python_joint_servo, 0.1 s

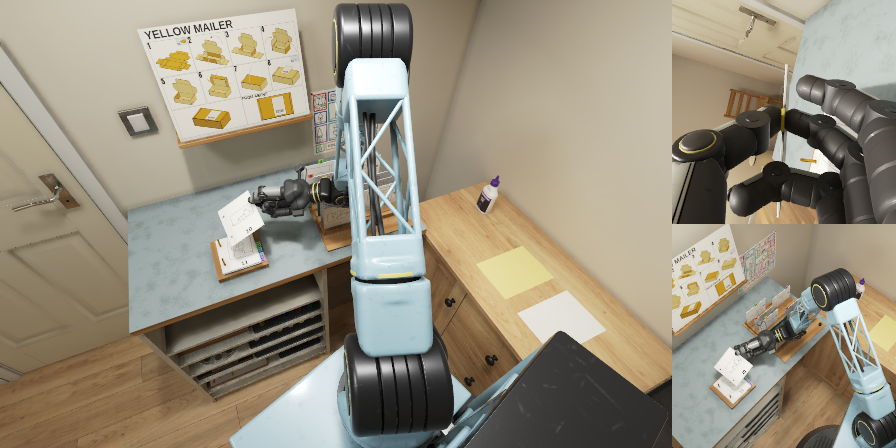R joints 35 48 2 118 96 72 -6, 706 -107 190, 67 70 -25, 8 -41 -91, 0, tips 0 -12 175, 30 19 178, 0 8 174, -30 -25 119. Torso joints 618. Camera 1 154 906, 51 -41 -76, -63 -78 0
arm.servo_j([0.608, 0.844, 0.034, 2.062, 1.673, 1.259, -0.107])
arm.gripper.move(0.000)
arm.move_thumb(0.000, -0.012, 0.175)
arm.move_index(0.030, 0.019, 0.178)
arm.move_middle(0.000, 0.008, 0.174)
arm.move_ring(-0.030, -0.025, 0.119)
torso.move(0.618)

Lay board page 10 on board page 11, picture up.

arm.servo_j([0.623, 0.954, 0.088, 2.080, 1.744, 1.310, -0.100])
arm.move_thumb(0.000, 0.000, 0.170)
arm.move_index(0.030, 0.018, 0.178)
arm.move_middle(0.000, -0.011, 0.164)
